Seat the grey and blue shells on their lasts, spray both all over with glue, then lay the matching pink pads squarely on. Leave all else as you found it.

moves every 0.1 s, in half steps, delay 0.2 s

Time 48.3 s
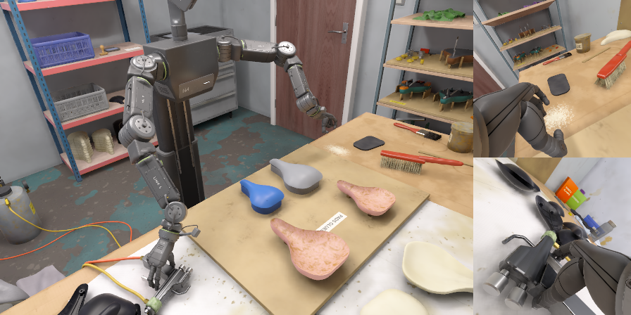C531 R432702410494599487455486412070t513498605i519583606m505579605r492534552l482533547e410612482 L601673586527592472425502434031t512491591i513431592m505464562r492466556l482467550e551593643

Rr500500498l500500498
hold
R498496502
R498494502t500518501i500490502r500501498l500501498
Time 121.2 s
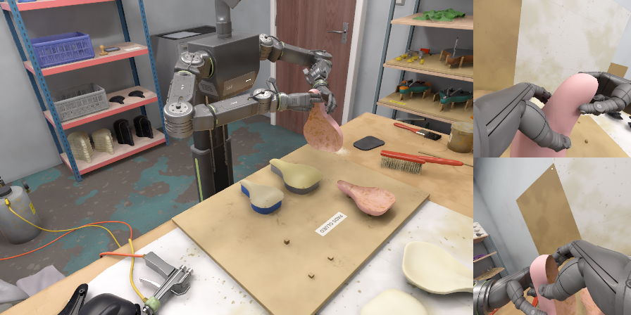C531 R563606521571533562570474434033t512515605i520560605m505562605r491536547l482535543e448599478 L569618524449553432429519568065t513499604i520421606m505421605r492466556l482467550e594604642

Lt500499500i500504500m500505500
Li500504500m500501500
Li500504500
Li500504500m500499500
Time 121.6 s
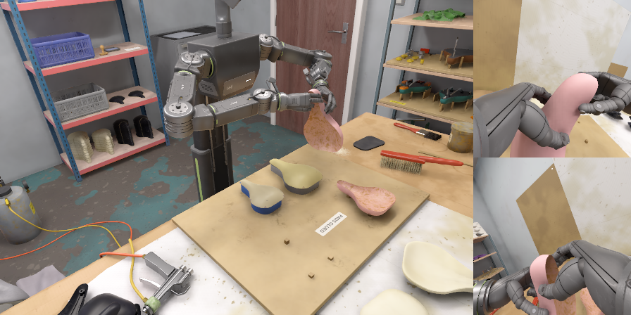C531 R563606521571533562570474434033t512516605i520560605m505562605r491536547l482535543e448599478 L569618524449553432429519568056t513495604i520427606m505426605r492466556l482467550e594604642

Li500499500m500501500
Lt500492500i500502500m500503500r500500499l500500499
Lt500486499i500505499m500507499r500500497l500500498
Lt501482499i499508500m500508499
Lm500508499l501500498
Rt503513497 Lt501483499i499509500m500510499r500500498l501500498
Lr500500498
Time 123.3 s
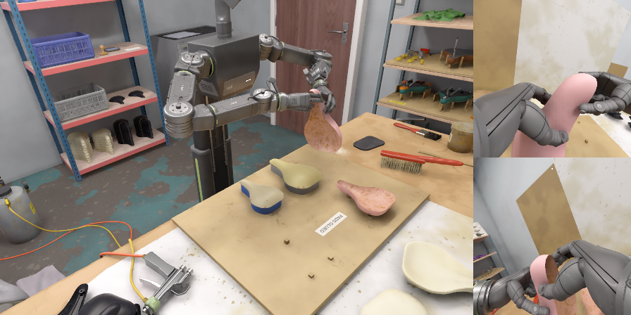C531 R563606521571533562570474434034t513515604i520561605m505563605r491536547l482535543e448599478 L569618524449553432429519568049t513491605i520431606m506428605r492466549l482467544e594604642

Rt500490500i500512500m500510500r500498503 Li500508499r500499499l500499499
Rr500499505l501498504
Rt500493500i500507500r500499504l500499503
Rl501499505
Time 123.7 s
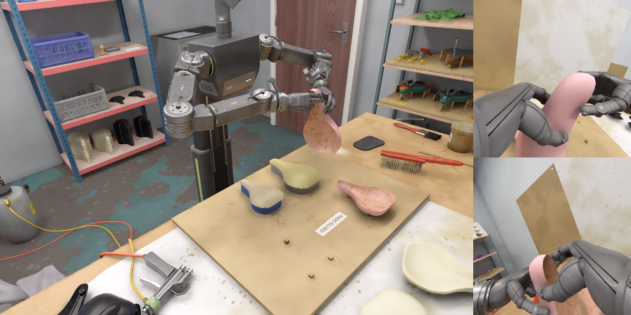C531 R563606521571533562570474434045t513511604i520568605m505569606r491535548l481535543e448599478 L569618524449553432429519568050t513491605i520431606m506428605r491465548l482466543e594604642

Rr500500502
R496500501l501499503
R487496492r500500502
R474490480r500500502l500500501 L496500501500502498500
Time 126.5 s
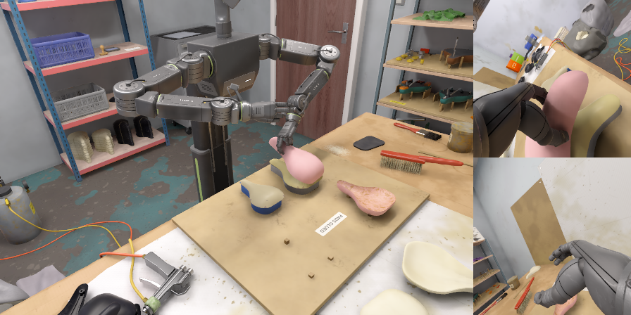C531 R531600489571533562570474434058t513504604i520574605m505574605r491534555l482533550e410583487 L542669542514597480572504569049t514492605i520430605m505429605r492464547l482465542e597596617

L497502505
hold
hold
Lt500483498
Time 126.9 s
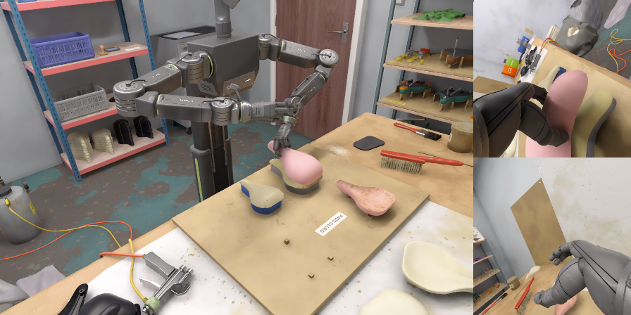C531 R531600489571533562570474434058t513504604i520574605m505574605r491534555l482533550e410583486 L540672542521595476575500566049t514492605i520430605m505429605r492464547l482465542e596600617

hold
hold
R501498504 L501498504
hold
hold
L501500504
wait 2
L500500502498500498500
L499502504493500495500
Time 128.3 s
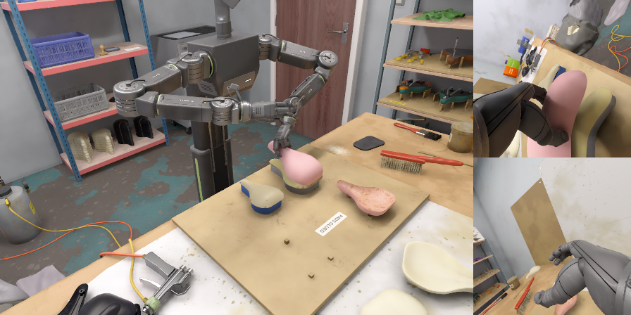C531 R531600489571533562570474434058t513504604i520574605m505574605r491534555l482533550e410583486 L540673543523593472576500565049t513492605i520430605m505429605r492464547l482465542e596601619

L495534507479504483500
L497538507484504487500t499484498
L497540507
L499536504
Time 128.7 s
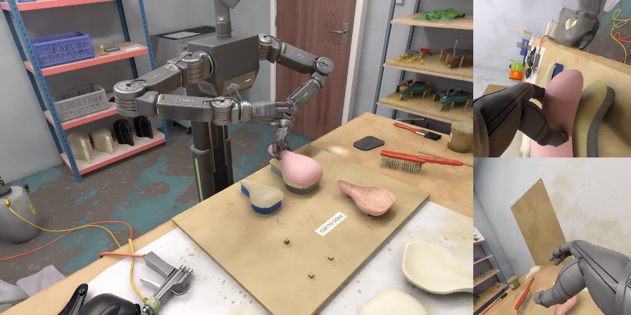C531 R531600489571533562570474434058t513504604i520574605m505574605r491534555l482533550e410583486 L540677543531587461577501563049t513491605i520430605m505429605r492464547l482465542e593610624

L498526502
L500516502498500500500
L498508502
Lt502484498
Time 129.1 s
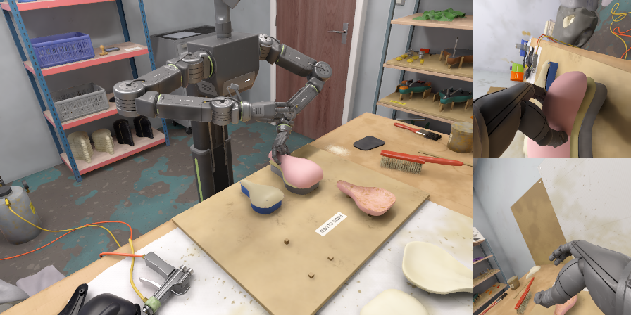C531 R531600489571533562570474434058t513504604i520574605m505574605r491534555l482533550e410583486 L540682543532585458578501562049t512491604i520430605m505428605r492464547l482465542e591615626

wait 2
Lt501488499i499506500m500506499
Lt500496500i500502500m500502500
Lt500501500i500499500m500499500
Lt500501500i500499500m500499500
Lt500502500i500498500m500498500
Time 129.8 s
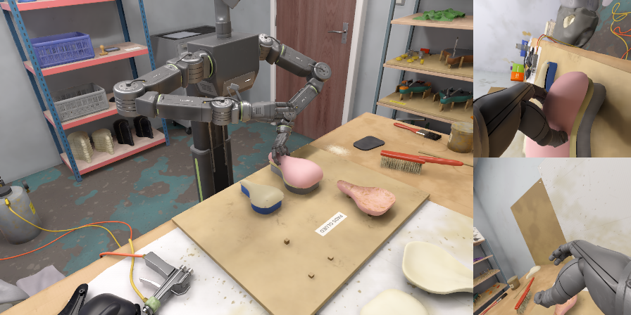C531 R531600489571533562570474434058t513504604i520574605m505574605r491534555l482533550e410583486 L540683543532585458578502562051t512492605i520430606m505428605r492464547l482465542e590616626

Lt500502500i500498500m500498500
Lt500506500i500494500m500494500r500501501l500500501
Lt500509500i500491500m500492500l501502502
Lt501507500r500501504l500501504
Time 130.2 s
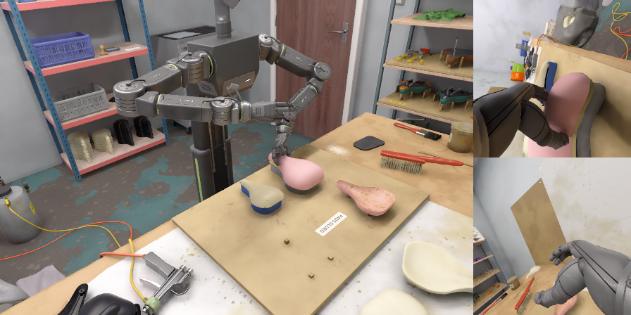C531 R531600489571533562570474434058t513504604i520574605m505574605r491534555l482533550e410583486 L540683543532585458578502562056t512495605i520427606m505425605r492464547l482465542e590616626

Lm500498500r500501503l501502504
L500498502r500501506l500501505
L500492502
L500480502
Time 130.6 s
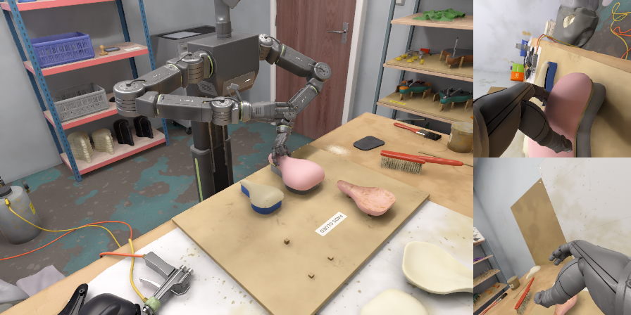C531 R531600489571533562570474434058t513504604i520574605m505574605r491534555l482533550e410583486 L540683543532585458578502562071t513503605i520419606m505419605r492465550l482467546e590616626

L501458504r500500502l500500501
L499436504
L498418502e523448492
L498412502e523442490
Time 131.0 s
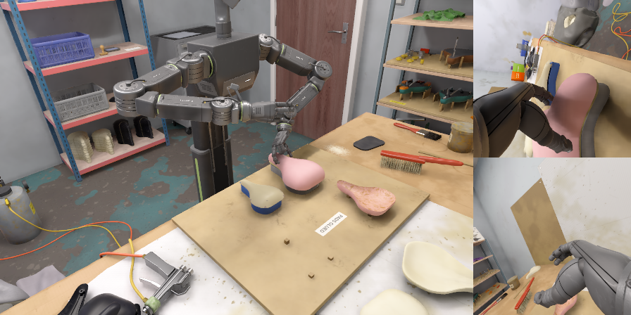C531 R531600489571533562570474434058t513504604i520574605m505574605r491534555l482533550e410583486 L540679543532585458578502563071t513503605i520419606m505419606r492466555l482468549e591614626

L500424502
L500440502
L498464502
hold
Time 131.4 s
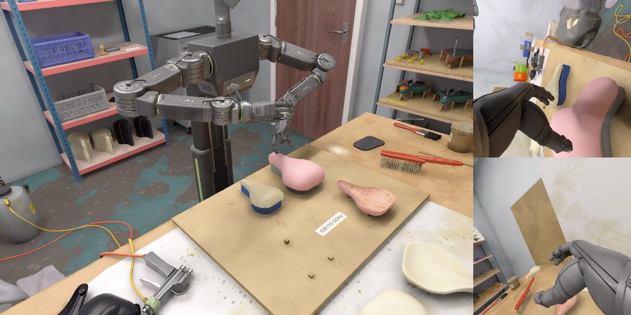C531 R531600489571533562570474434058t513504604i520574605m505574605r491534555l482533550e410583486 L540668543532585458578502562071t513503605i520419606m505419606r492466555l482468549e595606625

L498492502
hold
hold
hold
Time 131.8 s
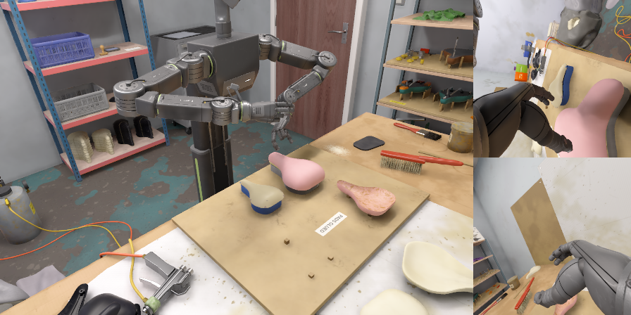C531 R531600489571533562570474434058t513504604i520574605m505574605r491534555l482533550e410583486 L540663543532585458578502562071t513503605i520419606m505419606r492466555l482468549e595604625

R489506496494502499500 L510502498494500499500t500495500i499504500m500505500
R477516486486506500500 L525504494484500499500
R455532471472512505500 L550506482469502499500i500504500
R434546458459516511500 L575510473455504499500t500498500i500501500
R417558451450522518500 L599514459445504499500t500492500i500503500m500504499r500500499
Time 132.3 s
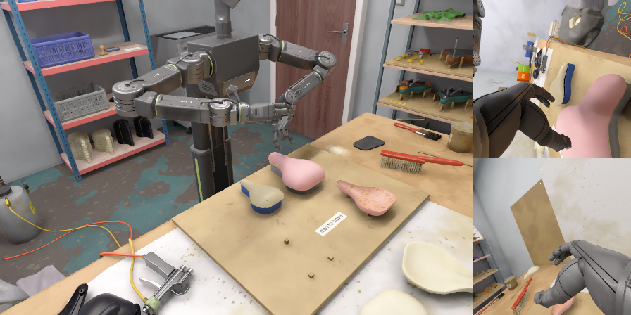C531 R529601487572536560569471434058t513504604i520574605m505574605r491534555l482533550e409584487 L542663542532582454578504562063t513498605i520422606m505423606r492466555l482468549e595604627

R409564450447524525500 L616520454441506498500t500499500i500499500m500501500r500500501
R418558457454524530500 L614522455453504498500t500493500i500503500m500503500r500500499
R432548467463522531500 L605522458467502497500t500503500i500500499m500498500r500500501
R443538477469518532500 L592520458477500498500i500501500
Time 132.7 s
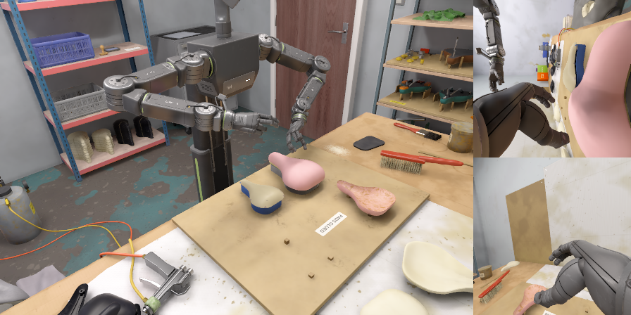C531 R516611479573556539565461434058t513504604i520574605m505574605r491534555l482533550e400581494 L557665534531566431580522556057t513494605i520424606m505426605r492466555l482468549e592612639

R444536481469518536500 L590518446488498498500
R440538484467518544500e507396515 L600518429502496500500
R435542485464520553500 L601518412522496500500
R435542488463520559500 L599518402543494501500
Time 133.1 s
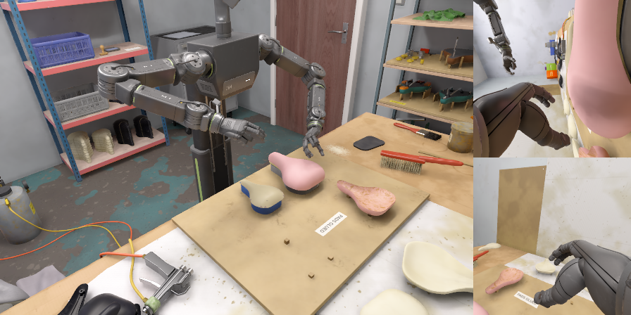C531 R508617474567572521564460434058t513504604i520574605m505574605r491534555l482533550e396573498 L571668527531557424580528553059t513496605i520424605m505424605r492466555l482468549e587620640

R440540490465518560500 L589514404557492501500
R442538493469516558500 L583508415561488500500
R451532496474512551500 L570502434556488497500
R461524498480508538500 L553494453544490495500
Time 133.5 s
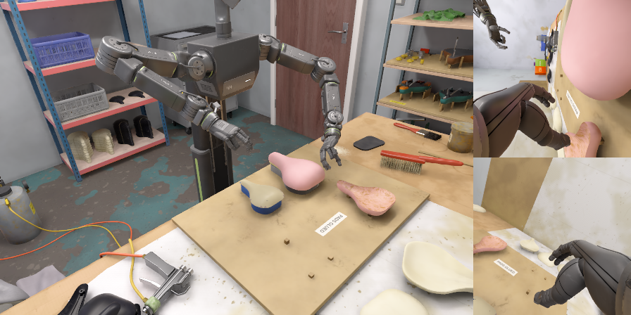C531 R495625470539592496568468434058t513504604i520574605m505574605r491534555l482533550e400553500 L587673510530573439579517559060t513496605i520425606m505424605r492466556l482468549e593608617

R474514502486506525500 L534492472530494495500
hold
L506496497
hold
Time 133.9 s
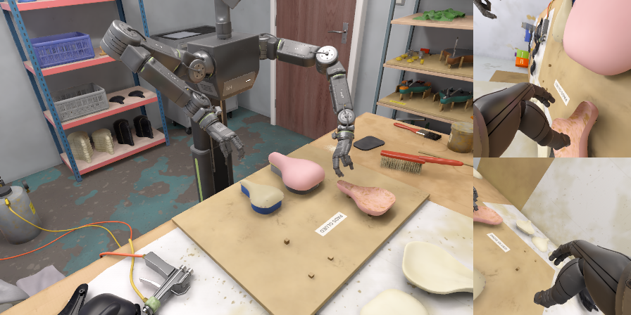C531 R489630468520597484570475434058t513504604i520574605m505574605r491534555l482533550e409542500 L595673503534584459576501565060t513497605i520425606m505424605r492466556l482468549e590591594

R498498502500500502500
hold
hold
L498512502
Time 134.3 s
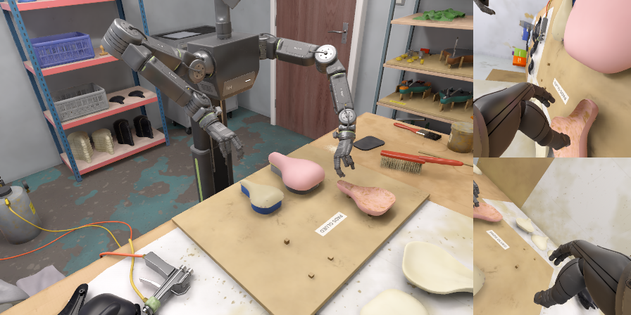C531 R488630468518597484571476433058t513504604i520574605m505574605r491534555l482533550e410541499 L596673502535585460576500566060t513497605i520425606m505424605r492466556l482468549e589589591

L498528502
L498554502
L500572502
L499578504
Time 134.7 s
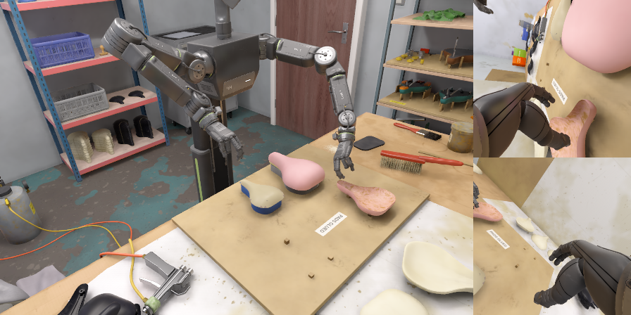C531 R488630468518597484571476433058t513504604i520574605m505574605r491534555l482533550e410541500 L595676502535585460576500565060t513497605i520425606m505424605r492466556l482468549e588590591

L499570504
L499550504
L499532504
hold
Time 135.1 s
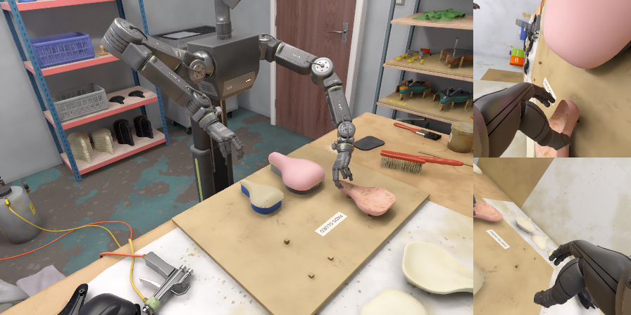C531 R488630468518597484571476433058t513504604i520574605m505574605r491534555l482533550e410541500 L595687502534585460576500565060t513497605i520425606m505424605r492466556l482468549e585601589

hold
hold
hold
hold
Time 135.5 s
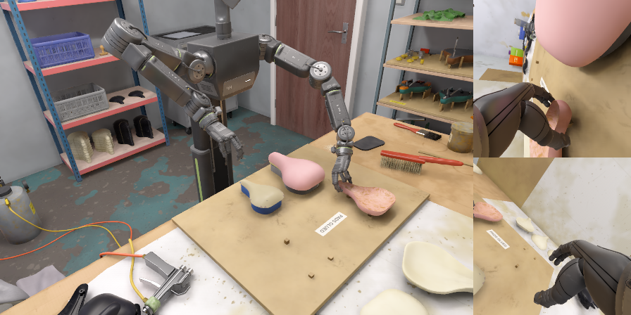C531 R488630468518597484571476433058t513504604i520574605m505574605r491534555l482533550e410541500 L595690502535585460576500565060t513497605i520425606m505424605r492466556l482468549e583605589

Lt500496500i500504500m500505500
hold
Lm500505500
Lt500496500i500504500m500505500
Lt500496500i500504500m500505500
Li500504500m500505500
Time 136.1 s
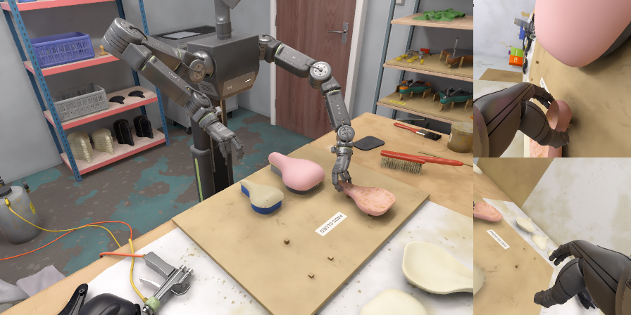C531 R488630468518597484571476433058t513504604i520574605m505574605r491534555l482533550e410541500 L595690502535585460576500565052t513493605i520428606m505429605r492466556l482468549e583605589

Lt500496500i500504500m500505500
Lt500496500i500505500m500505500
Lt500496500i500505500m500505500
Lt500496500i500506500m500505500
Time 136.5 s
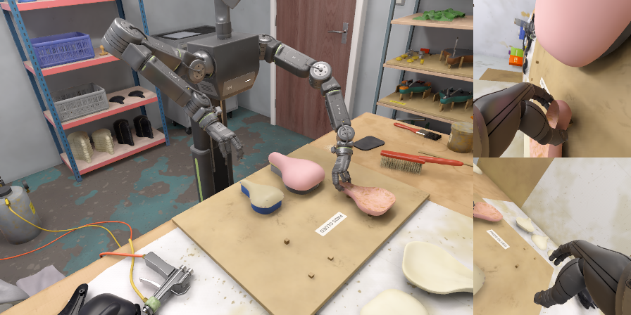C531 R488630468518597484571476433058t513504604i520574605m505574605r491534555l482533550e410541500 L595690502535585460576500566044t513490605i520432606m505434605r492466556l482468549e583605589

Lt499496500i500506500m500505500
Lt499500500i500506500m501500500
Li500506500m500499500
Li500506500
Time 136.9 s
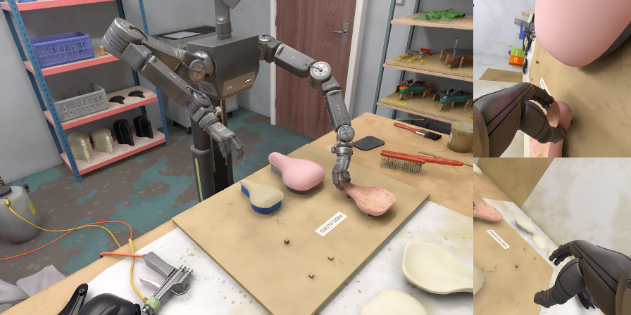C531 R488630468518597484571476433058t513504604i520574605m505574605r491534555l482533550e410541500 L595690502535585460576500565034t513486605i520439606m505439605r492466556l482468549e583605589

Lt500497499i500502499m500502499
Lt501491499i500502499m500504499r500500499
Lt501488498i499502499m500505499r500500497l501500498
Li499504499
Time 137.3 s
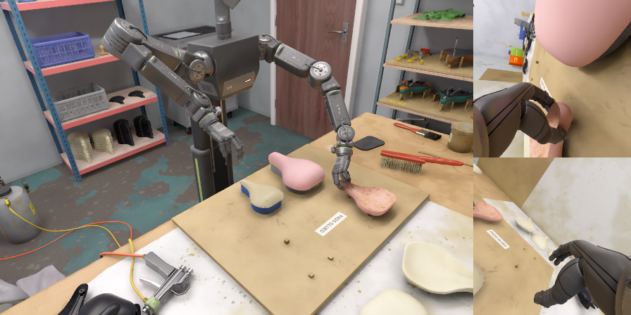C531 R488630468518597484571476433058t513504604i520574605m505574605r491534555l482533550e410541500 L595690502535585460576500566034t512488605i520444606m505439605r492466556l482468549e583605589

R503498506502498498500 Li499505499m500504499
R510496509505496493500 L500494502m500505499r500500498l501500498
R518492513512490484500 L500488502t500491499i500506499r500500498
R532488521522484472500 L501478504t500490499r500500498l501500498
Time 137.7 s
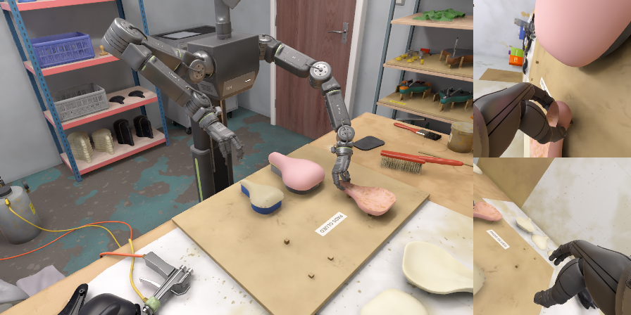C531 R488630468518597484571476433058t513504604i520574605m505574605r491534555l482533550e410541500 L595690502535585460576500565030t513484604i520443606m506440605r492466553l482468548e583605589

R545484527530478461500 L499462504500500502500r500500498l500500498
R554482534537474453500 L499442504498498502500r500500498
R563482536542470450500 L495422505499494508500t501489498i499505498m499505498r500500498
R569480539544468448500 L489406508497488517500r500499498l500499499
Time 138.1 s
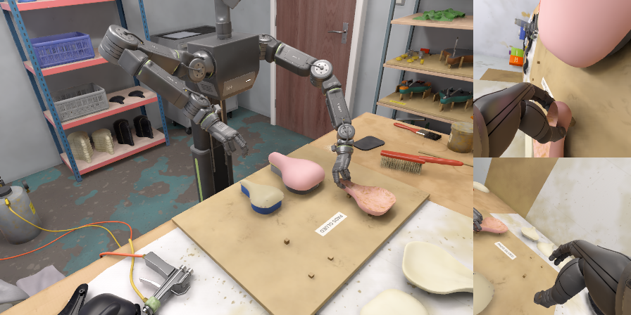C531 R493628471531595495572473436058t513504604i520574605m505574605r491534555l482533550e405547500 L596688502535585460576500565029t513484605i520444606m506441605r492466551l483467546e584603589

R576480542548468449500 L482400511497482529500t501489498i499506498m499506498
R583482545548470449500 L474402516495474543500t501487498l500499499
R591482550553472451500 L469406519494468552500r499499499l500499499
R600484554555474452500 L463410520494462560500t501486497i499508499m500507498
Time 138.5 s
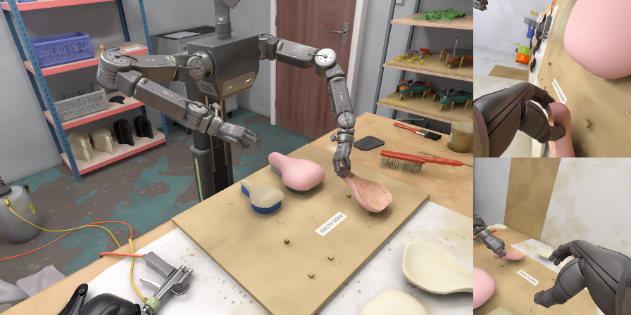C531 R505625477554581524574468441058t513504604i520574605m505574605r491534555l482533550e399565497 L594674503530587461572506570029t513484605i520444605m505441605r492466549l482467544e589591593

R609484559558478456500 L461412521492460562500
R620486563560482460500 L461414523492460562500
R627486566559486464500 L460414525492460562500
R627488568557492466500 L462414525492460562500
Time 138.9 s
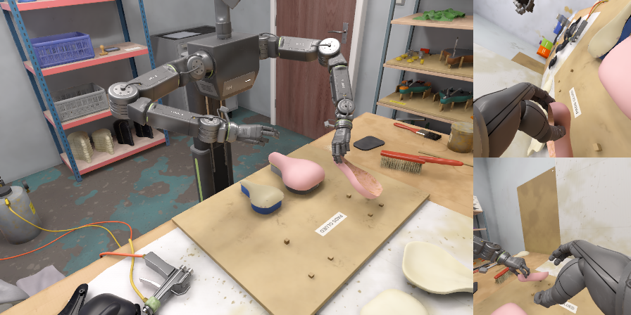C531 R521622486566553554574466442058t513504604i520574605m505574605r491534555l482533550e404590491 L588660506511592462551527581027t513483605i520445606m505441605r491465548l482466543e594584601

R614490562548496474500 L460416525492460564500
R587492550537500482500 L460416525492460564500
R557494535524502488500 L458416525492460562500
L457418523492460562500
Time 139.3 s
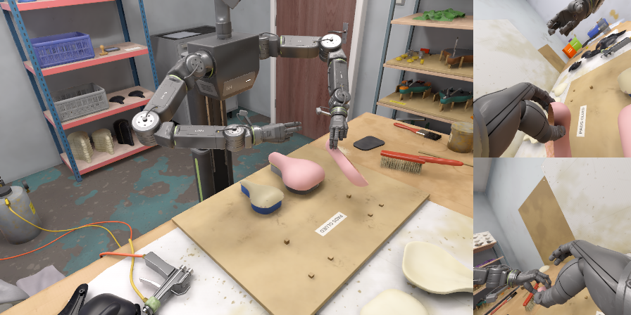C531 R541619496569520570572471437058t513504604i520574605m505574605r491534555l482533550e420614490 L581647509488590458519543588027t513483604i520445606m505442605r491465548l482466543e597582613

R510498509 L457418523492460562500
L457418523492460562500
R500500500500500500500 L458420525492460562500e490564552
L458420525492460562500
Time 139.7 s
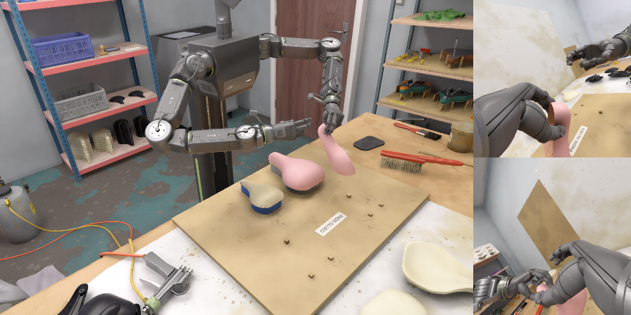C531 R548618501570509571570474434058t513504604i520574605m505574605r491534555l482533550e427621491 L573633512468581450483547587026t513483604i520445606m505442605r491465548l482466543e599589624

L460422525492462560500
R498498502 L461426523491464556500
L467438520492468548500
L474452516494476536500
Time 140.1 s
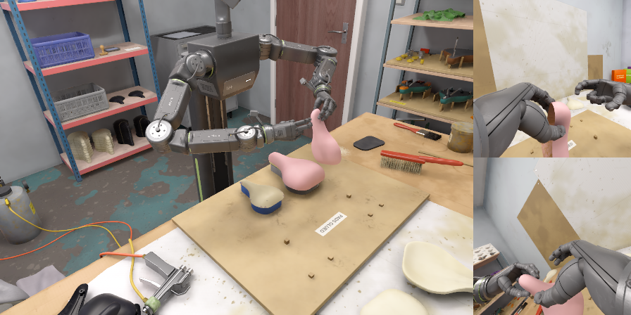C531 R548618500570509571570474434058t513504604i520574605m505574605r491534555l482533550e428621491 L566620515456565439450538577026t513482604i520445606m505442605r491465548l482466543e597598632

L484468511496484523500
L491484508498492512500
hold
L496496503
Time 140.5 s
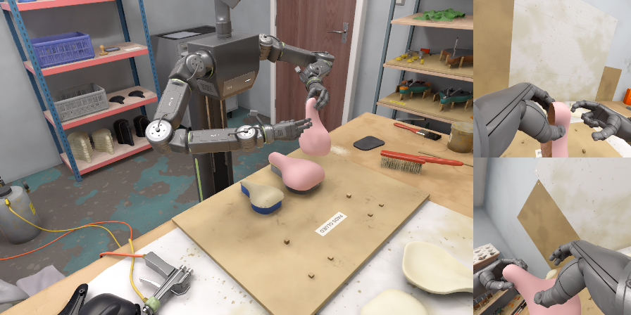C531 R548618500570509571570474434058t513504604i520574605m505574605r491534555l482533550e428621491 L562611518452553430431527567026t513482604i520445606m505442605r491465548l482466543e595604633

hold
hold
hold
Lt500487498i499507498m500506498r500499499l500499500
L498500500
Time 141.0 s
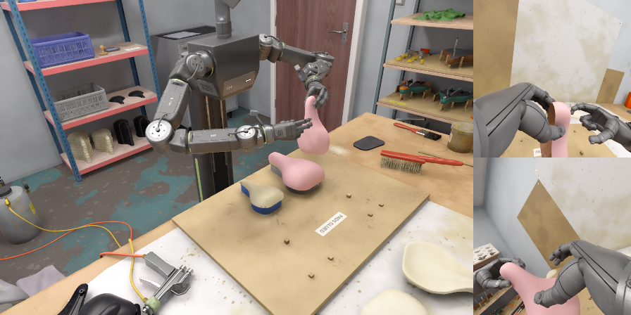C531 R548618500570509571570474434058t513504604i520574605m505574605r491534555l482533550e428621491 L561610518452551429429526566026t513482604i520445606m505442605r491465548l482466543e595605633

L496500501
hold
hold
hold
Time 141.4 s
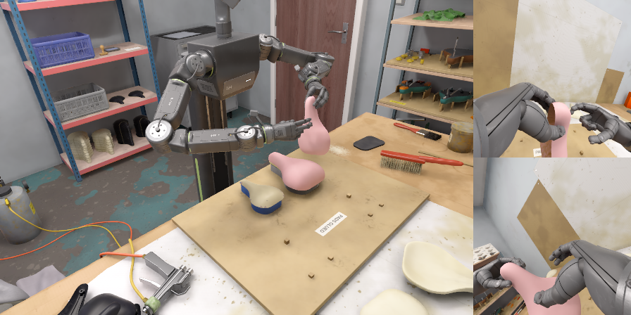C531 R548618500570509571570474434058t513504604i520574605m505574605r491534555l482533550e428621491 L561610518452551429430526566026t512482605i520445606m505442605r491464547l482465543e595605633

R506498511497502505500t500499500i500502500m500502500
R514498524493504507500
R529500540488508514500
R539500554485510517500t500499500
R544504558485510517500
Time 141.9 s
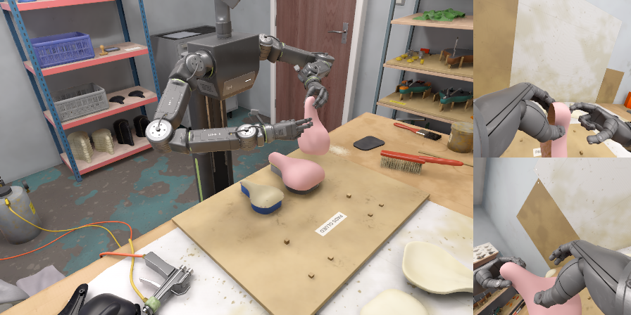C531 R549618502570511570570474434060t513503604i520576605m505576605r491534555l482533550e428620490 L561610517452551429430526566026t512482605i520445606m505442605r491464547l482465543e595605633

R541506554488508512500
R533506541491504508500
R523504529
hold
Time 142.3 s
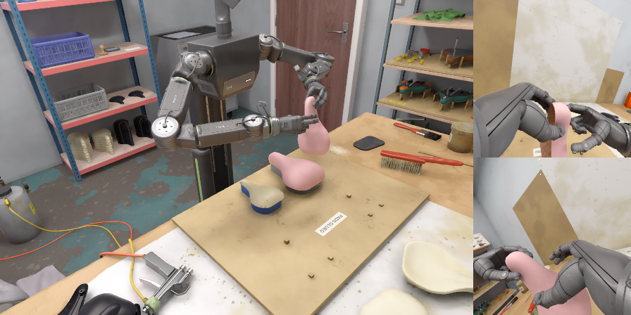C531 R556619510573522565569475432061t513502604i520576605m505576605r491534555l482533550e435616486 L561610518452551429430526566026t512482605i520445606m505442605r491464547l482465543e595605633

hold
R501500504
hold
hold
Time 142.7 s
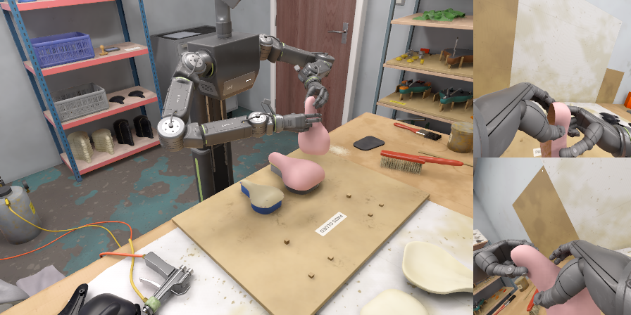C531 R559620513573524564569475432061t513502604i520576605m505576605r491534555l482533550e438616485 L561610518452551429430526566026t512482605i520445606m505442605r491464547l482465543e595605633

hold
Rt500505500i500495500m500495500
hold
Rt500505500m500495500
Rt500505500i500495500m500495500
Rt500504500i500495500m500495500
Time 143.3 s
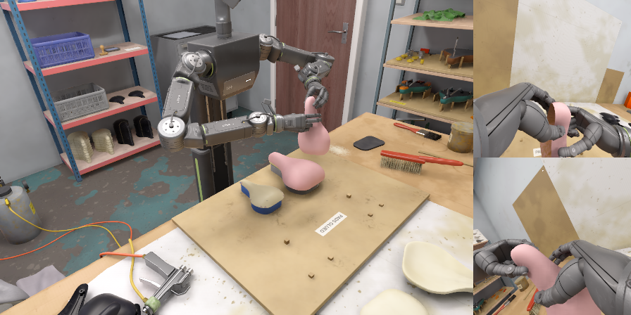C531 R559620513573524564569475432057t513504605i520574605m505574606r491534555l482533550e439616485 L561610518452551429430526566026t512482605i520445606m505442605r491464547l482465543e595605633

Rt500504500i500495500m500495500
Rt500504500i500495500m500499500
Rt500499500i500495500 Lt502487497
Ri500495500
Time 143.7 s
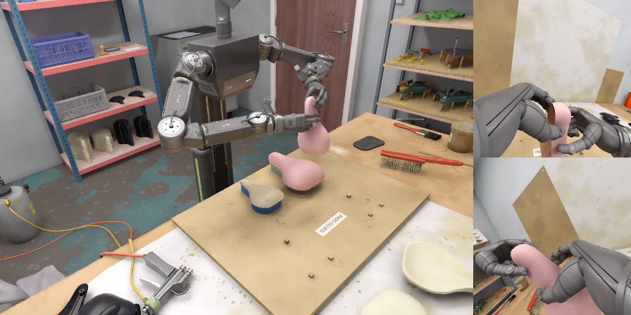C531 R559620513573524564569475432046t513509605i520568605m505569606r491534555l482533550e439616485 L561610518452551429430526566026t512482605i520445606m505442605r491464547l482465543e595605633

Rt500501500i500499500
Rt500508499i500498499m500496499r500500499
Rt500514499i499496499m500494499r500500497l500500498
Rt500515498i499494499m500493498l501500498
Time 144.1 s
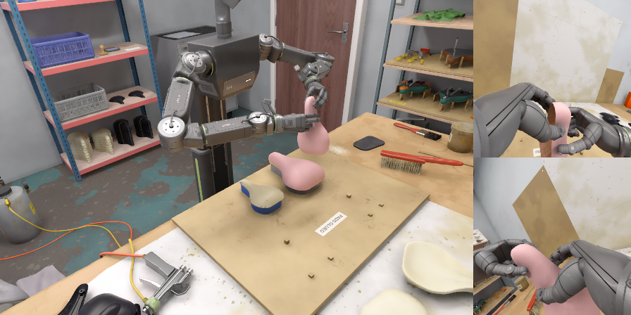C531 R559620513573524564569475432045t513508605i520564606m505568606r491534555l482533550e439616485 L561610518452551429430526566026t513482605i520445606m505443605r491464547l482465543e595605633

hold
Rt500514498i500492499m500492498r500500498l501501498
Rr500500498
Rr500500498l500500498
Ri499493499m500493499r500500498l500500498
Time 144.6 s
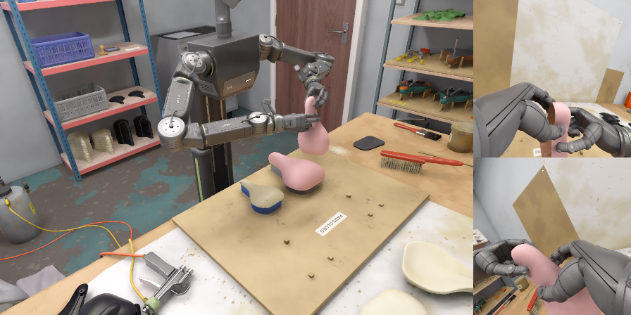C531 R559620513573524564569475432040t513512604i520563605m505567605r492534552l483533547e439616485 L561610518452551429430526566025t513482604i520445606m505443605r491464547l482465543e595605633

hold
Rr500500498l500500498
hold
hold
Rr500501499l500501499
R496500501
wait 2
Rr500501499l500501499
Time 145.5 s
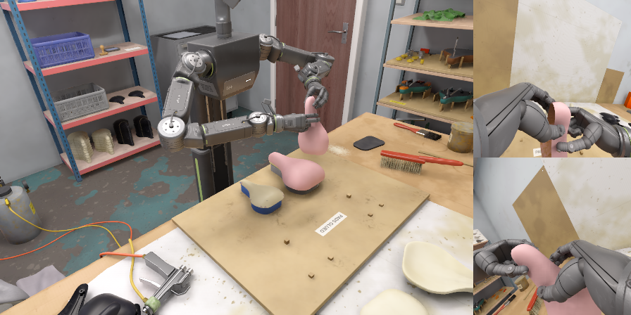C531 R559620513573524564569475432039t513512604i520562605m505566605r492534548l482534544e439616485 L561610518452551429430526566024t513481604i520446605m505443605r491464547l482465543e595605633

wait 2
Lt500494499i499504499m500503499
Lt500501500i500500501m500501500
Li500499500m500499500
Lt500501500i500498500m500498500
Lt500501500i500497499m500497500
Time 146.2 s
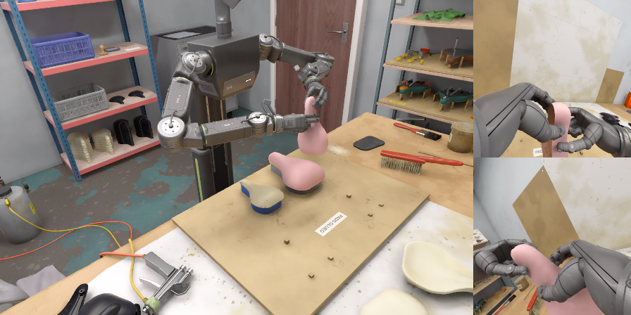C531 R559620513573524564569475432039t513512604i520562605m505566605r492535547l481535543e438616485 L561610517452551429430526566025t512482604i520446606m505443605r491464547l482465543e595605633

R498498502 Lt500502500i500497500m500497500
Lt500508500i500488500m500492500r500502502l500501502
Lt500510500i500486500m500489500r500503503
Lt500507500r500501505l501502505
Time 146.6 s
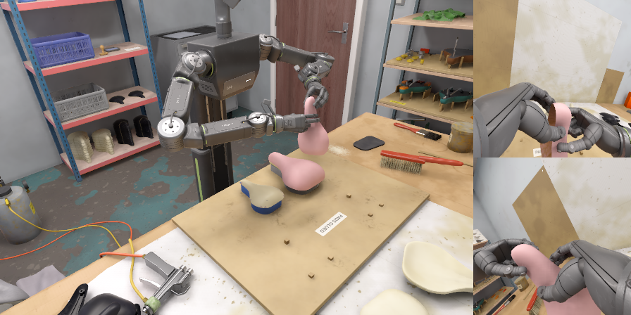C531 R559620513573524564569475432040t513512604i520563605m505566605r492535547l481535543e438616485 L561610518452551429430526566030t512484605i520443605m505440605r491464547l482465543e595605633

Lt500503500r500500504l500501502
Li500499500r500500503l501502503
Ll501501502
L501496508r500500502
